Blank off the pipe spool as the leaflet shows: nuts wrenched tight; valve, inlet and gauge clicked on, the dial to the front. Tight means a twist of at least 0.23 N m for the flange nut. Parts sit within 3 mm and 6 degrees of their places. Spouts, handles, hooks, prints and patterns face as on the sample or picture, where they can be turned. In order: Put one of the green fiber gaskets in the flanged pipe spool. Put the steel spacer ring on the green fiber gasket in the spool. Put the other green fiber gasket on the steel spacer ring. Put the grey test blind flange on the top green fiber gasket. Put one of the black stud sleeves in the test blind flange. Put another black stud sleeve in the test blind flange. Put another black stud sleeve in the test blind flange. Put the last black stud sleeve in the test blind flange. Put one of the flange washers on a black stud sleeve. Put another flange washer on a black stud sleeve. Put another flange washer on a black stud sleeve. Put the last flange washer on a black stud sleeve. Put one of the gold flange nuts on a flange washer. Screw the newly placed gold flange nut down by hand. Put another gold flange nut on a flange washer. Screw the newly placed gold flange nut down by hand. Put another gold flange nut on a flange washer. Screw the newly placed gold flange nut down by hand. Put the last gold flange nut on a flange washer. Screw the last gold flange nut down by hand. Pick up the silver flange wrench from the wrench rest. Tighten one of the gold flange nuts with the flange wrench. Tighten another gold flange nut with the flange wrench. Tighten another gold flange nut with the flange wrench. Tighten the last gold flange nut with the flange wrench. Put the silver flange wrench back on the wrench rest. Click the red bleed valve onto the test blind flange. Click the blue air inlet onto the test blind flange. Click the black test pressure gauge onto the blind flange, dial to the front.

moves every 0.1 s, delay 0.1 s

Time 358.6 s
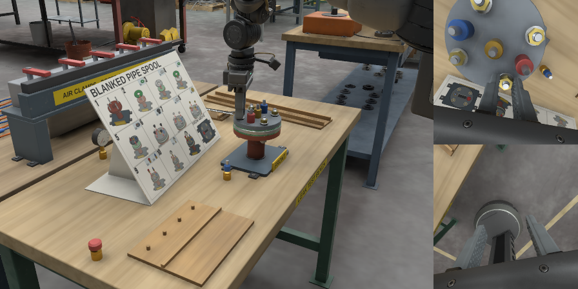C525 R640560545500600500594500535057e699475546 L517602511500600500477500403026e513500457

L499499499500495500500
L499500499500475500500
L499500500500454500500
L500500500500442500500
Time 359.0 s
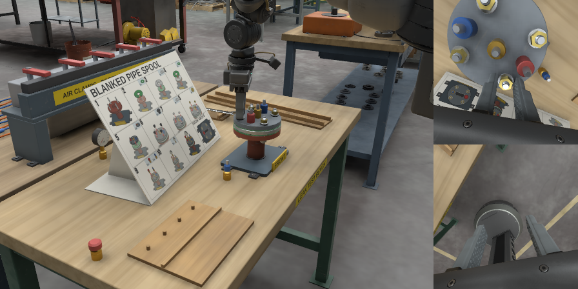C525 R640560545500600500594500535057e699475546 L517602511500600500491500400023e512501457

L500500500500439500500
L500500500500438500500
L500500500500439500500
L500500500500439500500
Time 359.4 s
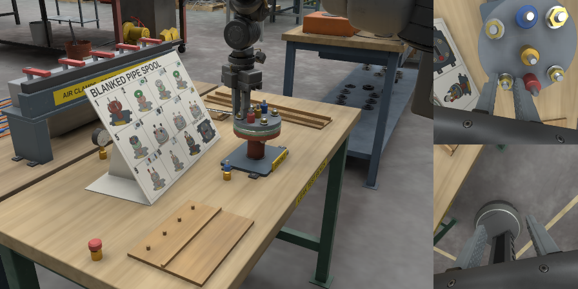C525 R640560545500600500594500535057e699475546 L517602511500600500569500427023e509507455

L500500499500439500500e497508498
L500500499500439500500e499503499
L500499500500439500500e499499499
L500500500500439500500e500500500
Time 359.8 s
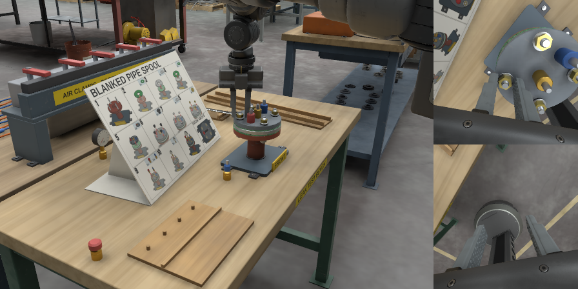C525 R640560545500600500594500535057e699475546 L517602511500600500600500506023e508511455

L500499500500439500500e500499500
L500500500500439500500e500499500
L500501500500438500500e500500500
L500500500500439500500e500501500
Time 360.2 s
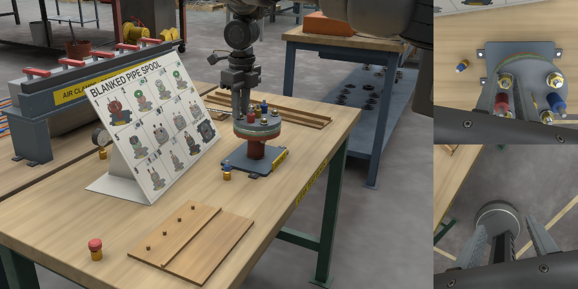C525 R640560545500600500594500535057e699475546 L517602511500600500560500580023e508511454

L500499500499439500500e501498501
L500500499499439500500
L500500500500439500500e499501499
L500500500500439500500e500497500
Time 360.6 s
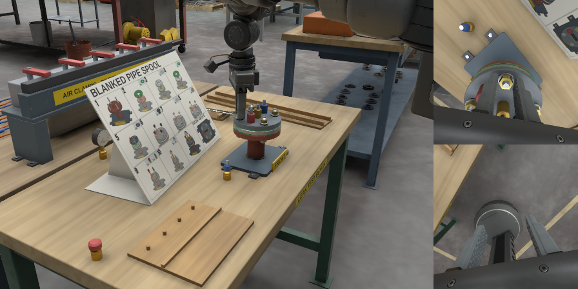C525 R640560545500600500594500535057e699475546 L517602511500600500477500597023e508511455

L500499500500439500500e500498500
L500499500500440500500e500500500
L500501499500439500500e500499500
L500500500500438500500e500501500
